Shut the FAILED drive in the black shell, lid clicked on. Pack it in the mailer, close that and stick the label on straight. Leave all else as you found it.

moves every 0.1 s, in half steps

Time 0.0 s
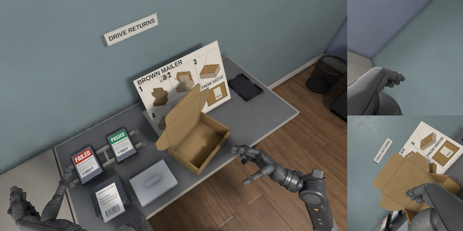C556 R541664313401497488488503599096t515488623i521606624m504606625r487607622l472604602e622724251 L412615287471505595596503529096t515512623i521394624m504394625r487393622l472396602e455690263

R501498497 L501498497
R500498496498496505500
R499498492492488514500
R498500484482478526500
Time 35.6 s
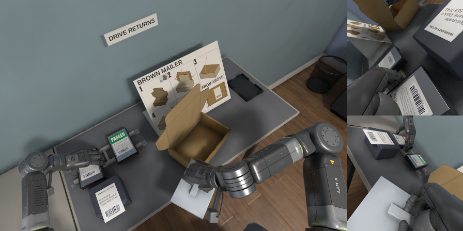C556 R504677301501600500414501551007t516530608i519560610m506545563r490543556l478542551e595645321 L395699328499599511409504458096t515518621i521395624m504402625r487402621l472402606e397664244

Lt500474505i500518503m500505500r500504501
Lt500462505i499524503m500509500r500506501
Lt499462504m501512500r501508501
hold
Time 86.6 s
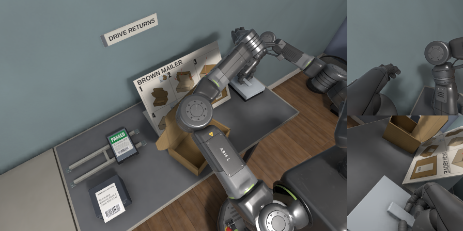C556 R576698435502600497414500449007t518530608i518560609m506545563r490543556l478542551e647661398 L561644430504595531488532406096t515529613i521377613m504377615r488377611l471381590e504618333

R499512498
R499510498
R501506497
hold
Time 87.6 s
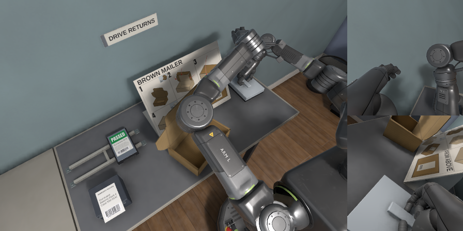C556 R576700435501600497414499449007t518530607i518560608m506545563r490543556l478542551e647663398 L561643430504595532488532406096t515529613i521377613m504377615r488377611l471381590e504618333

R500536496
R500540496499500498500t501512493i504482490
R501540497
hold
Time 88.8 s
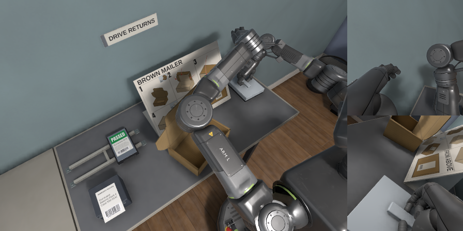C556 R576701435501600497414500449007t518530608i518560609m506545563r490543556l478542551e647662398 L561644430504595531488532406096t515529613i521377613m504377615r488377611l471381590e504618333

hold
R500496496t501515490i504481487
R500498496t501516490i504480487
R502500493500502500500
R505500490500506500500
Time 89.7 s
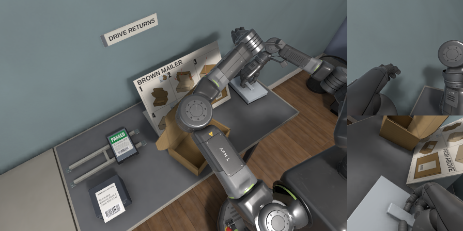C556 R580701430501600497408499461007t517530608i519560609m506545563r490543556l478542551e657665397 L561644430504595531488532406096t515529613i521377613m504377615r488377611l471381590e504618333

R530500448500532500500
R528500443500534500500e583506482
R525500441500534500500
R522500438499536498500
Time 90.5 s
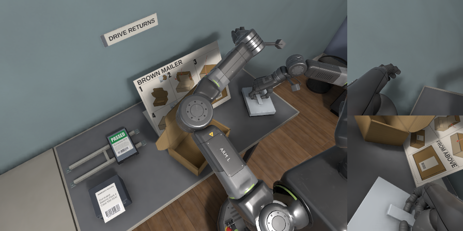C556 R587701407499600498401499510007t516530608i519560609m506545563r490543556l478542551e685666389 L561644430504595531488532406096t515529613i521377613m504377615r488377611l471381590e504619333

R496500433499542498500t504516490
R491500435499540498500
R486500435497540499500
R484500435500542500500
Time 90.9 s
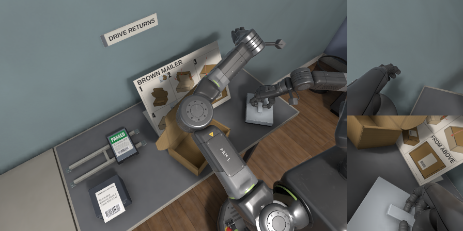C556 R585701395498600497407499537007t516530608i519560609m506545563r490543556l478542551e687666388 L561644430504595531488532406096t515529613i521377613m504377615r488377611l471381590e504619333

R482500434499542498500
R479500438499542498500
R474500437499544498500
R473500440499544498500e416510527
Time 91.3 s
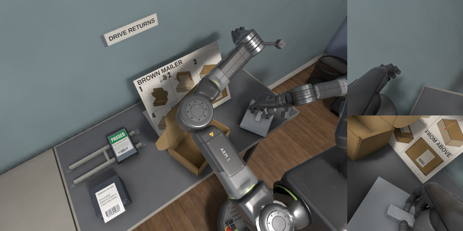C556 R581701383497600498422499563007t516530608i519560609m506545563r490543556l478542551e678668391 L561644430504595531488532406096t515529613i521377613m504377615r488377611l471381590e504619333

R473500440499544498500
R472500442499544498500
R473500444499542498500
R473500450501538497500t505516490i503480487e390498509
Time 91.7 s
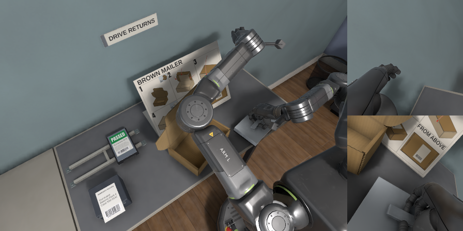C556 R576701372496600498443499582007t516530608i519560609m506545563r490543556l478542551e658671396 L561644430504595531488532406096t515529613i521377613m504377615r488377611l471381590e504619333

R477500457501532497500e407480507
R481500467501524497500e426470507
R487500477499518498500e448474505
R492500486499512498500e467480502
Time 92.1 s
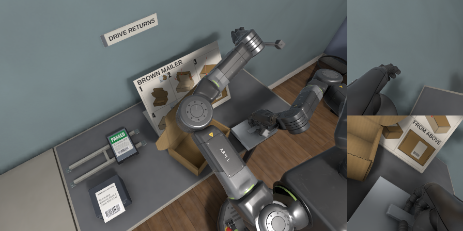C556 R573700366496600499456499590007t517530608i519560609m506545563r490543556l478542551e643666397 L561644430504595531488532406096t515529613i521377613m504377615r488377611l471381590e504619333

R495500493e485488499
hold
hold
hold
hold
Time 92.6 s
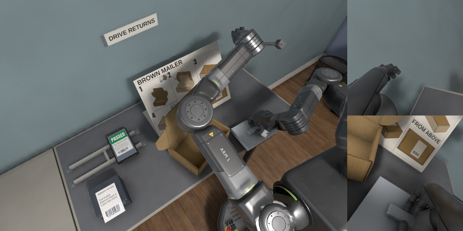C556 R573700366496600500457499590007t517530608i519560609m506545563r490543556l478542551e642665397 L561644430504595531488532406096t515529613i521377613m504377615r488377611l471381590e504618333

R497500497499506498500t506521486i505477483e490494502 L501496497
R496500495499510498500i505476482e483486500 L504494499
R496498495501516497500t506522485e475476501 L508490499
R496498495502518499500t506519491i504481488e475468501 L512486498
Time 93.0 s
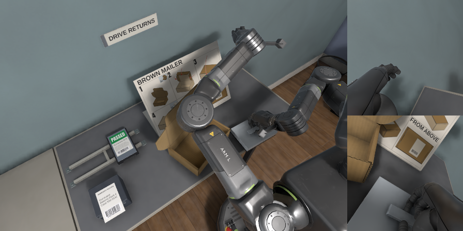C556 R573700366497600500462499593007t516530608i519560609m506545563r490543556l478542551e639662397 L562643430504595531488532406096t515529613i521377613m504377615r488377611l471381590e505618334

R497498497500514500500t502506497i501493497e481470501 L514486497
Rt500499500i500500499e493474503 L515484494
R500498500i500501500 L512482493
R498492501i500499500e498474501 L511480489
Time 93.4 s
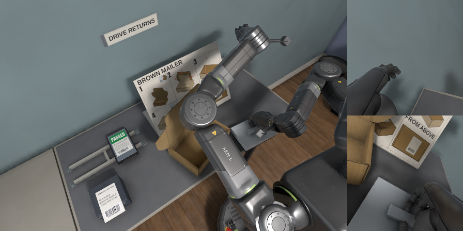C556 R572700365497600500468499595009t516529608i518561609m506545563r490543556l478542551e637657398 L565640430504595531488532406096t515529613i521377613m504377615r488377611l471381590e507617334

R498474501t501499500i500501500e501454502 L508482488
R502454506504502499500t501496500i500504499e505428502 L508484488
R519450533512508498500t500491499i499511499m500499505r500499502l500499501e525406499 L507486489
R534456562521516499500t500491500i499511499m500500506r500498506l501498505e548394497 L505488492
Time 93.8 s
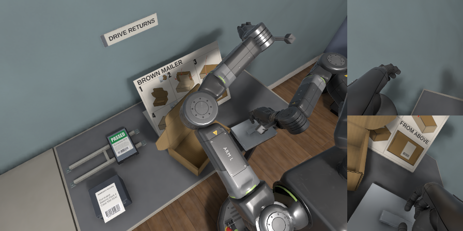C556 R573694368498600503470496595015t516524608i518566609m506544564r490543556l478541551e638644398 L566637428504595531488532406096t515529613i521377613m504377615r488377611l471381590e507615333

R542466576523518500500t500496498m500500506r500498504l500499504e556404490 L504492494
R538474571522516500500t500500499m500500506r500499506l501499506e547420484 L503494497
R523486545513510500500i499501500m500499505r500499505e530452489
R508494516t500501500i499500500r500499505l501499504
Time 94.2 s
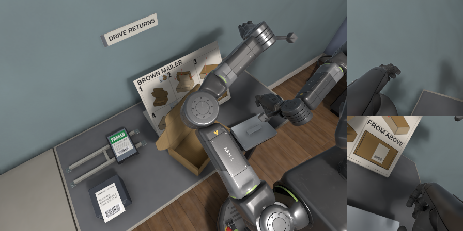C556 R581689382498599517480483597023t516520607i517573608m506544572r490541563l479539557e648627395 L567636427504595531488532406096t515529613i521377613m504377615r488377611l471381590e507614333

Rr500500502l500500502
R499496498502500499500m500500501r500500501
hold
hold
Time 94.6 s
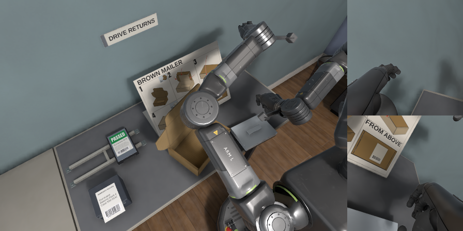C556 R581688383499598518480483596022t516521607i516573608m506543574r490540566l479539559e648627395 L567637427504595531488532406096t515529613i521377613m504377615r488377611l471381590e507614333

L501498497
L501498497
L502500499
hold
hold
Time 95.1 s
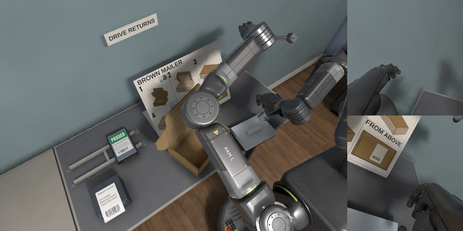C556 R581688383499598518480482596022t516521607i516573608m506543574r490540566l479539559e648627395 L567637428504595531488532406096t515529613i521377613m504377615r488377611l471381590e508614334

hold
B499500501
B494499508
B485498522
B473496538
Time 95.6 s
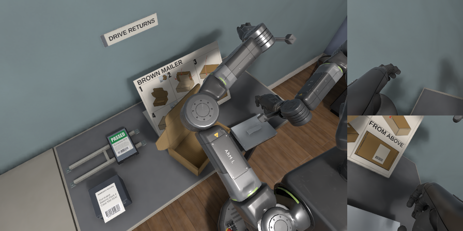C556 R579689381499599517478483596022t516521607i516573608m506543574r490540566l479539559e646627394 L564637425503595531490531405096t515529613i521377613m504377615r488377611l471381590e508614329

B463494553
B455492563
L502496495 B450491571
B449491573
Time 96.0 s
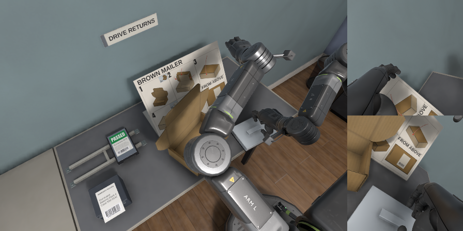C556 R573688359495598517461482590022t516521607i516573608m506543574r490540566l479539559e636627385 L550636400497595532507532405096t515529613i521377613m504377615r488377611l471381590e511614296

B451491571
B454491567
B459493558
B469495545
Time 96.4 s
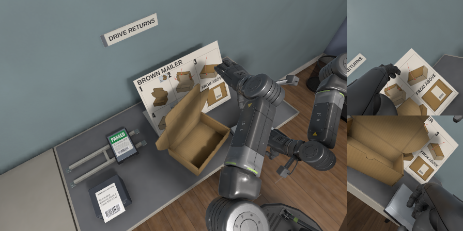C556 R570688335492598516444482581022t516521607i516573608m506543574r490540566l479539559e627627373 L540637371491595531525532409096t515529613i521377613m504377615r488377611l471381590e522615262

B479497530
B490498516
hold
hold
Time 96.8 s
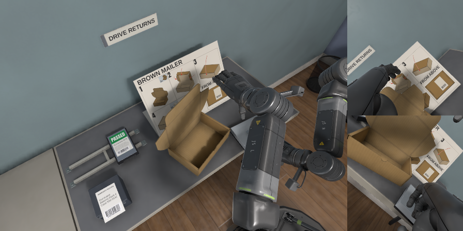C556 R570688329491598516440482578022t516521607i516573608m506543574r490540566l479539559e624627370 L538637363490595530531532410096t515529613i521377613m504377615r488377611l471381590e526615253

hold
hold
hold
hold
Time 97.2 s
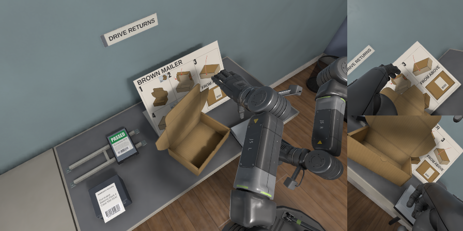C556 R570688329491598515440483578022t516521607i516573608m506543574r490540566l479539559e624627370 L538637364490595530531532410096t515529613i521377613m504377615r488377611l471381590e526614253

hold
hold
R499498532508506505500e518478504 L501498497
R500498568517510511500e535474508
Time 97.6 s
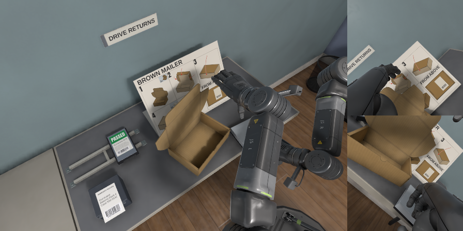C556 R570689331490598517441480578022t516521607i516573608m506543574r490540566l479539559e625626370 L538637363490595530531532410096t515529613i521377613m504377615r488377611l471381590e526614253

R506500594520514514500e553488521
R515502601523516515500e555506526
R528502590529520521500e536516521
R536498568533522526500e512518510 Le500504504
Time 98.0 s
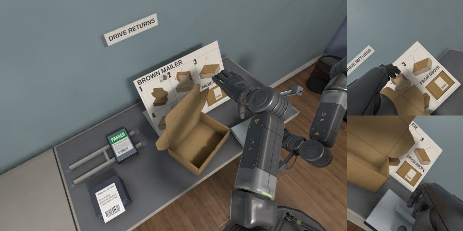C556 R572689351483592534453462580022t516521607i516573608m506543574r490540566l479539559e635625374 L538637363490595530530532410096t515529613i521377613m504377615r488377611l471381590e526614253

R529498536524516519500
hold
hold
hold
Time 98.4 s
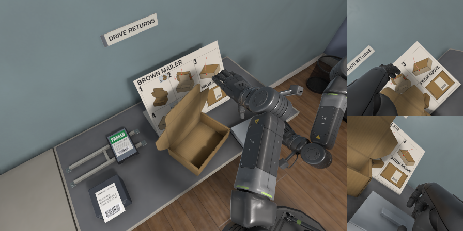C556 R576688357478587545462450578022t516521607i516573608m506543574r490540566l479539559e635627374 L538637363490595530530532410096t515529613i521377613m504377615r488377611l471381590e526615253

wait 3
R500496496
hold
R499496498
hold
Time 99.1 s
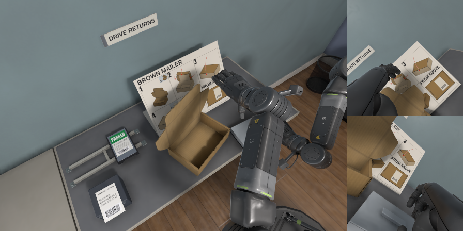C556 R575688356478587545462450578022t516521607i516573608m506543574r490540566l479539559e635627374 L538637363490595530531532410096t515529613i521377613m504377615r488377611l471381590e526615253

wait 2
Rt500500501i500501502m500500501
Rt501495508i500508510m499501511
Rt501484516i501520516m499515535
Rt500473515i505527513m499537546
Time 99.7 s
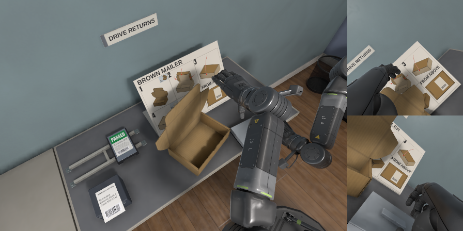C556 R575688357478587545462450578034t517515616i516583619m505545590r490540566l479539559e635627374 L538637363490595530531532410096t515529613i521377613m504377615r488377611l471381590e526615253

Rt500474508i507522505m501557536
Rt499483501i504508501m501543516
Rt498493499i503504500m501527502
Rm501511499
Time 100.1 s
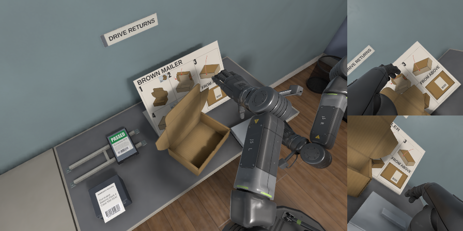C556 R575688357478587545462450578096t517489624i522604625m506598626r490540566l479539559e635627374 L538637363490595530531532410096t515529613i521377613m504377615r488377611l471381590e526615253

hold
R501502497
R502508499m500501500
R503520501t500504501i500498500m500499500
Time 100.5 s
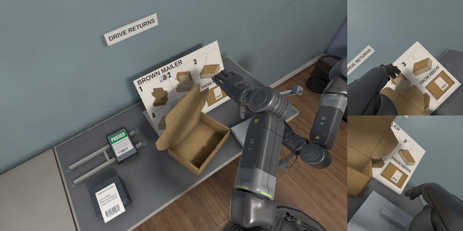C556 R576689357478587545462450578096t515488623i523605625m507606625r490540566l479539559e635628374 L538637363490595530531532410096t515529613i521377613m504377615r488377611l471381590e526615253

R503532503t500510503i500496502m500496501r500500499
R502540506t500503501i500498500m500497500r500500501
R501540504t500504501i500501500r500500501e487524500
R501534502t500510502i500498501m500495501r500500498l500500498e487516499
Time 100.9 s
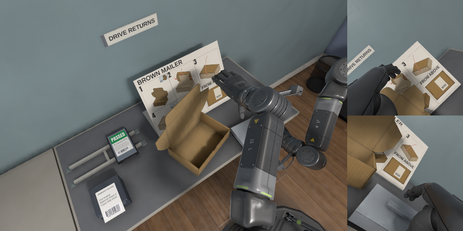C556 R576697358478587545462450578093t515494625i523601625m507603625r490540566l479539559e633632375 L538637363490595530531532410096t515529613i521377613m504377615r488377611l471381590e526615253

R500526500t500498499i501500500m500499500r500500499l501500500
R500520500r500500501
R500514500i500501499r500500501l500500501 L501496497
R500506500
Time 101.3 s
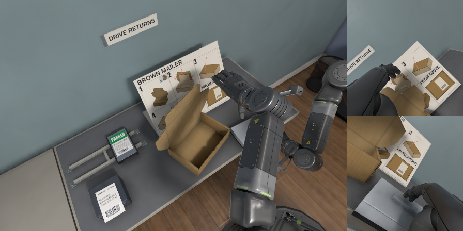C556 R576702358478587545462450578093t515493624i524601626m507601625r490540566l479539559e632635375 L538637363490595530531532410096t515529613i521377613m504377615r488377611l471381590e526615253

hold
hold
Rt500507500i500494500m500495500
Rt500513500i500488500m500489500
Rt500513500i500488500m500488500
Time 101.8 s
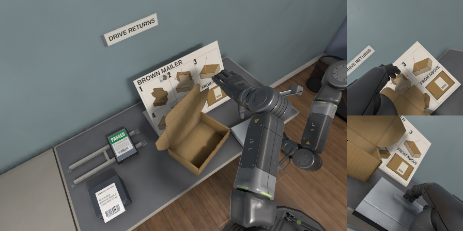C556 R576702359478587545462450578081t515499624i524594625m507596625r490540566l478539559e632635375 L538636363490595530531532410096t515529613i521377613m504377615r488377611l471381590e526615253

Rt500513500i500501500m500488500
R501498497t500506501i500497501m500499500
Rt501521500i499489501m500493500r500500498l501500498
Rt502538496i499479500m499484498r500500497
Rt503550489i498473498m499476496r500500497l501500497
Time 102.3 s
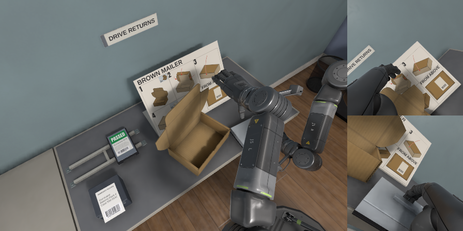C556 R576702359478587545462450578073t515504625i524593625m507592626r490540564l479539558e632635375 L538637363490595530530532410096t515529613i521377613m504377615r488377611l471381590e526615253

Rr500500497
Ri498473498r500500497l500500498
Rr500500497l500500498
Rr500500497l500501498
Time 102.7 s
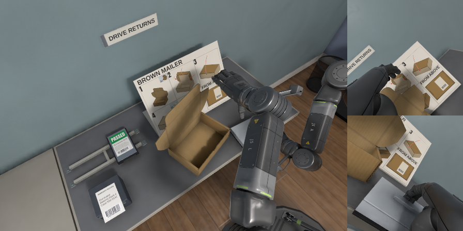C556 R576702359478587545462450578072t515504625i523592625m506592625r490540561l479539555e632635375 L538637363490595530531532410096t515529613i521377613m504377615r488377611l471381590e526615253

Rr500500497l500501498
Rl500501498
Rr500501498l500501498
Rl500501498
hold
Rr499501499l500501499
hold
Rr499501499
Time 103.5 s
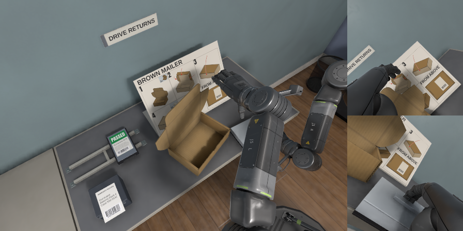C556 R576702359478587545462450578072t515504625i523592625m506592625r490543556l478542551e632635375 L538637363490595530531532410096t515529613i521377613m504377615r488377611l471381591e526615253

Rr500502499
hold
hold
hold
hold
hold
hold
hold
hold
hold
hold
hold
hold
hold
hold
hold
Rm500477496
hold
hold
hold
hold
hold
hold
hold
hold
hold
hold
hold
hold
hold
hold
Ri499474498
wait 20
Rt504549488
hold
hold
hold
hold
hold
hold
hold
hold
R501494497
R501490497
R500482496
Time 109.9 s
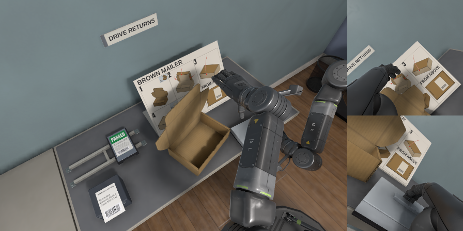C556 R576702359479587545462451578072t515504624i524591625m507591625r490543556l478542551e632635375 L538637363490595530531532410096t515529613i521377613m504377615r488377611l471381591e526615253

R500476496
R499470496
R501470497
R500476496
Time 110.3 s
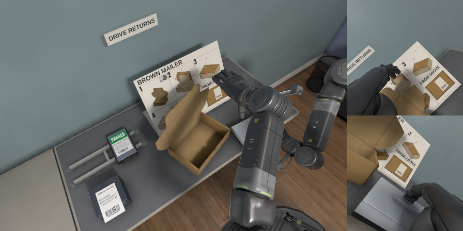C556 R576698359479587544462451578072t515503624i524591625m507590625r490543556l478542551e634633375 L538636363490595530531532410096t515529613i521377613m504377615r488377611l471381591e526615253

R500482496
hold
R501488497
hold
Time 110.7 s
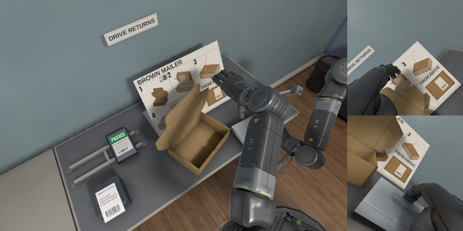C556 R576697359479587544462451578072t515503624i524591625m507590625r490543556l478542551e634633375 L538637363490595530531532410096t515529613i521377613m504377615r488377611l471381591e526615253

Rt505550489m499479497
R500492496i497475499
hold
hold
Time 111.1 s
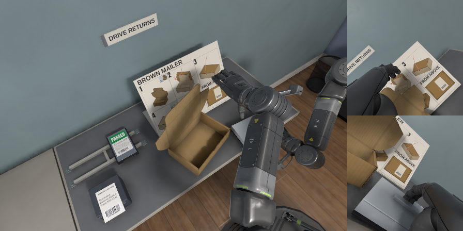C556 R576697359479587544462451578072t516503624i523591626m506590626r490543556l478542551e634633376 L538637363490595530531532410096t515529613i521377613m504377615r488377611l471381591e526615253

hold
Rt503550488i499475498
hold
hold
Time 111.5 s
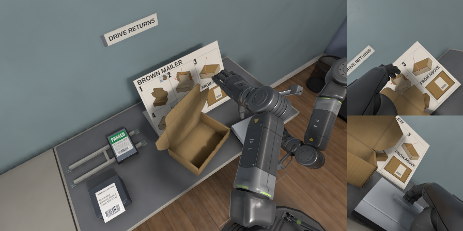C556 R576697359479587544462451578072t516503624i524590626m507590626r490543556l478542551e634633376 L538637363490595530531532410096t515529613i521377613m504377615r488377611l471381591e526615253

hold
Rt502551488
hold
hold
hold
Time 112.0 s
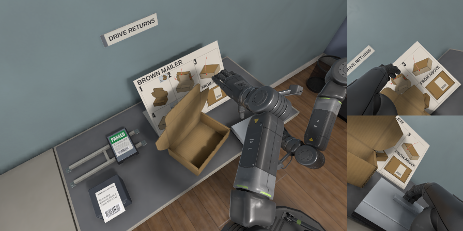C556 R576697359479587544462451578072t515503624i524590626m507590626r490543556l478542551e634633376 L538637363490595530531532410096t515529613i521377613m504377615r488377611l471381591e526615253

Rt504550489m499479496
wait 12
R500486496 L498498494502496499500
R499478498 L496496489503492497500
R497464499e509474496 L491496482507486495500
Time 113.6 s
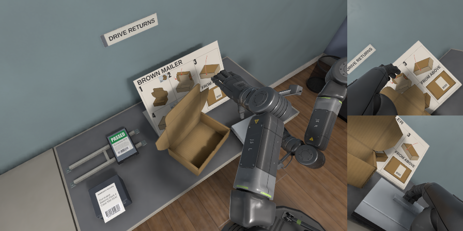C556 R576696359479587544462451578072t515503624i524590626m507590626r490543556l478542551e635632376 L538637363490595530533532411096t515529613i521377613m504377615r488377611l471381591e525615252

R494452502e516468496 L485496476508480493500
R486438508503496501500e527462498 L477496468511470489500
R478432515e534464500 L473498463514462486500
R460428519501492502500e532460494 L469494458518456485500e491490471
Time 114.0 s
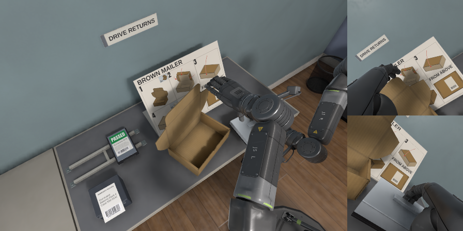C556 R573687361478587544461451578072t515503624i524590626m506590626r490543556l478542551e640625375 L533636358490593536552535422096t515529613i521377613m504377615r488377611l471381591e523613248

R443432519500490500500e518464491 L467496457517454483500e494488472
R425444505500488500500e488472485 L465494453517452483500
R416458487500486500500e463480480 L465496453516452481500
R410476470500482500500t505551488 L465498453518452478500
